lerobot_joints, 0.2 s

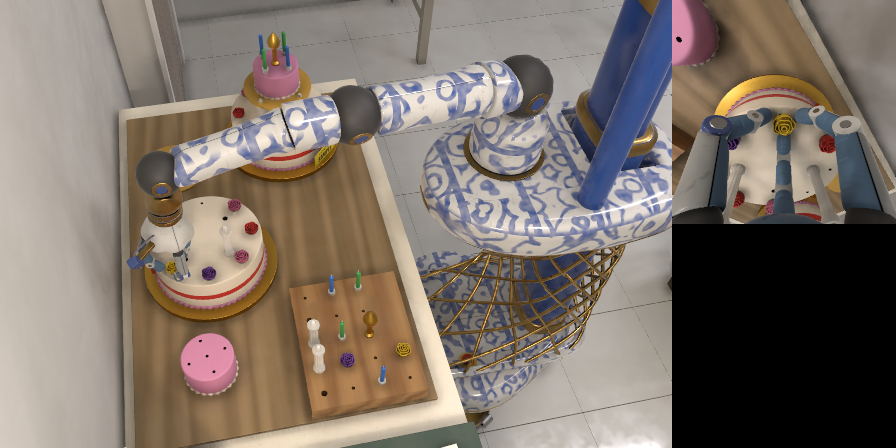R joints -14 75 -22 30 21 72 72, 733 102 117, 9 1 -100, 36 -93 3, 31, tips 0 -24 146, 20 12 146, -20 11 146. Torso joints 534. Base. Camera 580 899 1217, -12 -60 -79, -98 19 0
{"j1.pos": -14.1, "j2.pos": 75.3, "j3.pos": -21.5, "j4.pos": 29.6, "j5.pos": 21.3, "j6.pos": 71.7, "j7.pos": 71.9, "grip.pos": 22, "thumb_x.pos": 0.0, "thumb_y.pos": -24.0, "thumb_z.pos": 145.8, "index_x.pos": 20.3, "index_y.pos": 11.6, "index_z.pos": 145.7, "middle_x.pos": -20.3, "middle_y.pos": 11.1, "middle_z.pos": 145.9, "t1.pos": 534.2, "forward.pos": 0.0, "left.pos": 0.0, "turn_left.pos": 0.0}

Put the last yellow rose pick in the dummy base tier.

{"j1.pos": -14.0, "j2.pos": 74.3, "j3.pos": -21.6, "j4.pos": 29.2, "j5.pos": 21.2, "j6.pos": 73.0, "j7.pos": 72.0, "grip.pos": 24, "thumb_x.pos": 0.0, "thumb_y.pos": -24.9, "thumb_z.pos": 146.2, "index_x.pos": 22.3, "index_y.pos": 12.6, "index_z.pos": 146.7, "middle_x.pos": -22.3, "middle_y.pos": 12.5, "middle_z.pos": 146.7, "t1.pos": 534.3, "forward.pos": 0.1, "left.pos": 0.1, "turn_left.pos": 0.0}
